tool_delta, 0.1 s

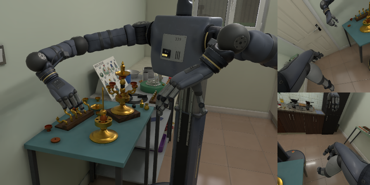R -228 355 830, 31 91 29, 69 0 -73, 29, tips 15 16 125, 15 77 125, 6 43 74, -10 40 66, -21 39 60. L 125 251 589, 0 100 0, 100 0 -3, 96, tips 15 12 123, 21 -106 124, 4 -106 125, -13 -107 122, -28 -104 102. Base. Camera 656, 1 33 94, 100 -3 0

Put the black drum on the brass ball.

R499499501500500500501t500500500i500500500m499500500r500500500l500500500 L501500501500500500500 B499500451
